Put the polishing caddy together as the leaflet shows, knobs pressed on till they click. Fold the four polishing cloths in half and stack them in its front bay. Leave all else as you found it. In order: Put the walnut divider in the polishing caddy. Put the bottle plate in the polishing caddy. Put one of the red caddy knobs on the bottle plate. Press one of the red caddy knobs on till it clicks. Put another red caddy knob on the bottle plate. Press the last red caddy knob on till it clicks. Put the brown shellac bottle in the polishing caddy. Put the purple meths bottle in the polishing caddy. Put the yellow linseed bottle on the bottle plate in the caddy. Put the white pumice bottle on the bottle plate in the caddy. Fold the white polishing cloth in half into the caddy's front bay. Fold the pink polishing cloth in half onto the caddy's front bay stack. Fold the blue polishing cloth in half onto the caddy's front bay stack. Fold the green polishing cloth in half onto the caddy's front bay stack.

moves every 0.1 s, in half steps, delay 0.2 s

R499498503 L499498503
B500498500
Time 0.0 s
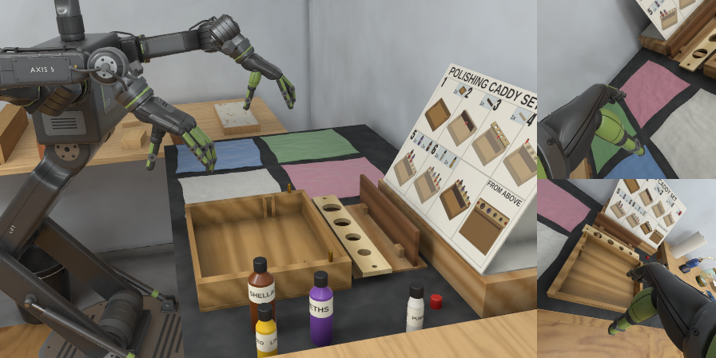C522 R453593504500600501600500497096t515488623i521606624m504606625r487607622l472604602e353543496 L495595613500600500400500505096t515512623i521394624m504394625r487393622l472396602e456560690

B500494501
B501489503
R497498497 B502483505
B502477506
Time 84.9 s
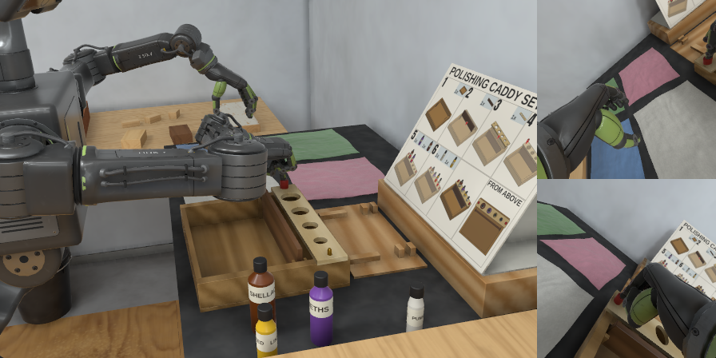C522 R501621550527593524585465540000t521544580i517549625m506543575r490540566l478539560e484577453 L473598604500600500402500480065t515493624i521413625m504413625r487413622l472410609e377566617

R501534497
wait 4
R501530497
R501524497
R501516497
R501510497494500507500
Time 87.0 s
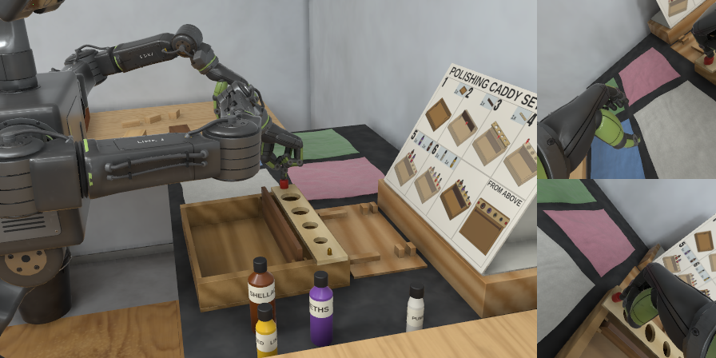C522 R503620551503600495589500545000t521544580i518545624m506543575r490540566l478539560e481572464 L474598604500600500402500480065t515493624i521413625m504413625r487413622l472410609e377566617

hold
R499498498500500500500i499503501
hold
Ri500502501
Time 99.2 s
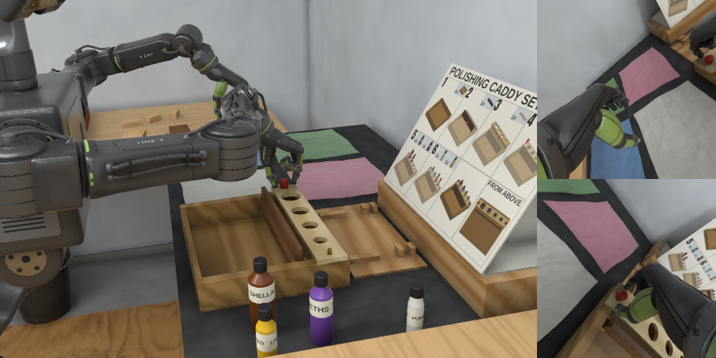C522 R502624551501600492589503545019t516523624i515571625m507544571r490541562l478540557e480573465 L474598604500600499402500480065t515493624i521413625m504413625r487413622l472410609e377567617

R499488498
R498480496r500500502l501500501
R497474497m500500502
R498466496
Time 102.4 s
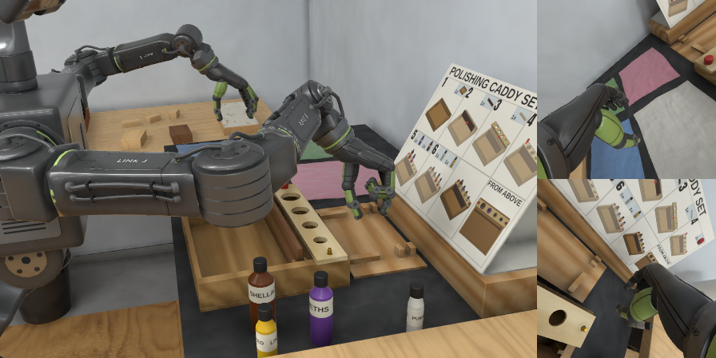C522 R542608473505597476597501524019t515523624i515571625m507544574r490540566l478539560e485565408 L474598604500600499402500480065t515493624i521413625m504413625r487413622l472410609e377567617

R525510437497504499500
R525520441497504499500e491508473
R522530445e490508476
R519536448
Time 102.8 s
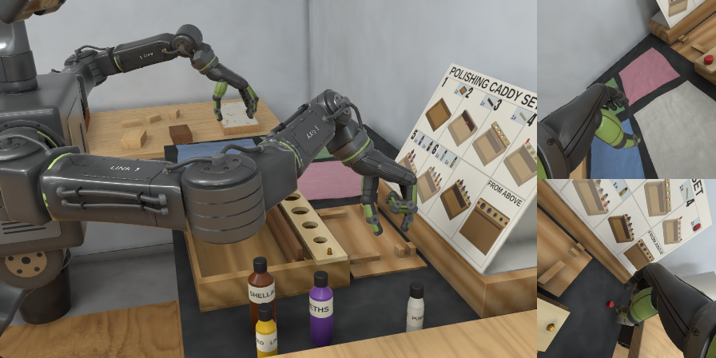C522 R548611461505596473598501521019t515523624i515571625m507544574r490540566l478539560e483566401 L474598604500600499402500480065t515493624i521413625m504413625r487413622l472410609e377566617

R516542452
R515542459
R512544467
R508542477
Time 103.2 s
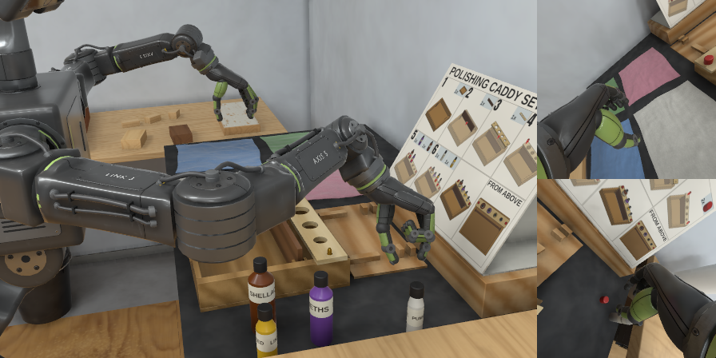C522 R552619451505596473598500520019t515523624i515571625m507544574r490540566l478539560e480570396 L474598604500600499402500480065t515493624i521413625m504413625r487413622l472410609e377566617

R503540486
R499536494
R498534496
R499526498
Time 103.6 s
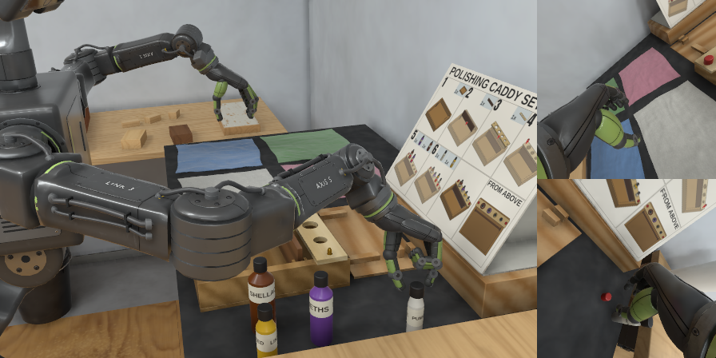C522 R553629448505596473598500520019t515523624i515571625m507544574r490540566l478539560e479574394 L474598604500600500402500480065t515493624i521413625m504413625r487413622l472410609e377566616

R499522498
R499516498
R497512499
R497506499
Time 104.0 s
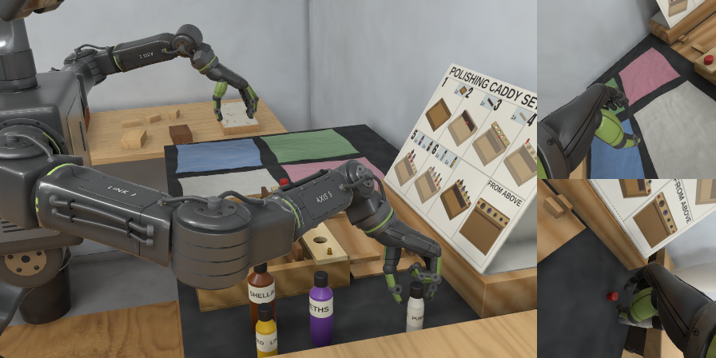C522 R553634448505596473598500520019t515523624i515571625m507544574r490540566l478539560e479577395 L474598604500600500402500480065t515493624i521413625m504413625r487413622l472410609e377566617

hold
hold
R499500498
R499504498e504496505
R499508498
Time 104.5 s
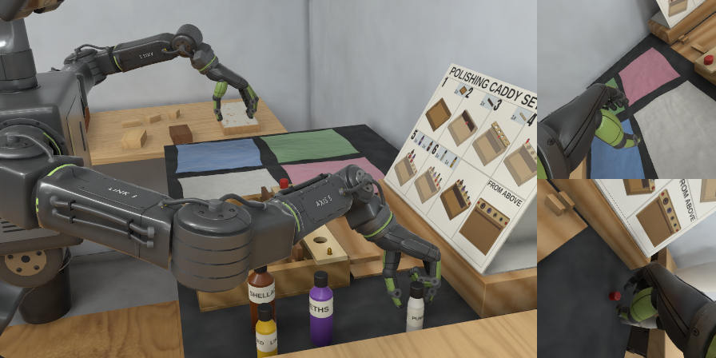C522 R553635448505596473598500520019t515523624i515571625m507544574r490540566l478539560e479577395 L474598604500600500402500480065t515493624i521413625m504413625r487413622l472410609e377566617

R499508498
R499510498
R500512500
R500512500
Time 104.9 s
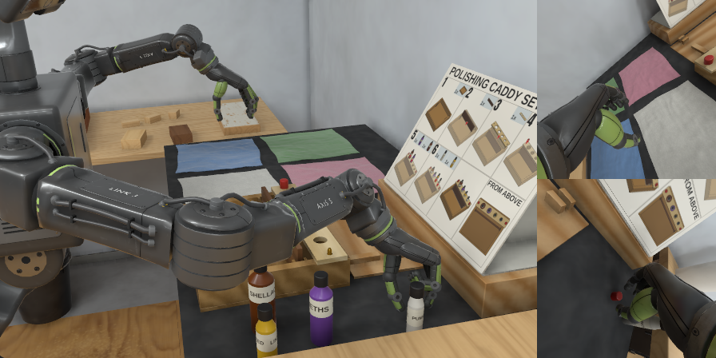C522 R554637448505596473598500520019t515523624i515571625m507544574r490540566l478539560e480577395 L474598604500600500402500480065t515493624i521413625m504413625r487413622l472410609e377567617

R499512498
R499510498
R499506498
R500504500
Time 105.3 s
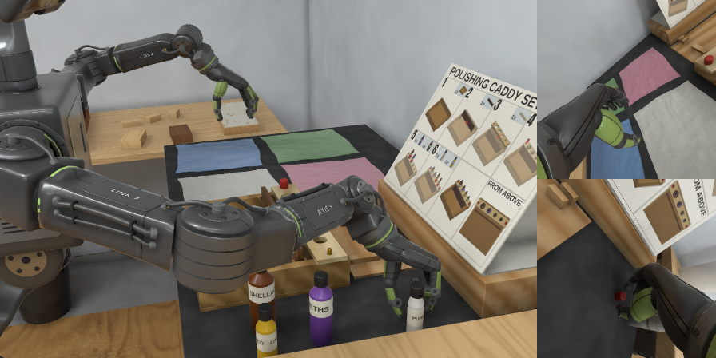C522 R554640448505596473598500520019t515523624i515571625m507544574r490540566l478539560e480579396 L474598604500600500402500480065t515493624i521413625m504413625r487413622l472410609e377567617

R500504500
hold
hold
hold
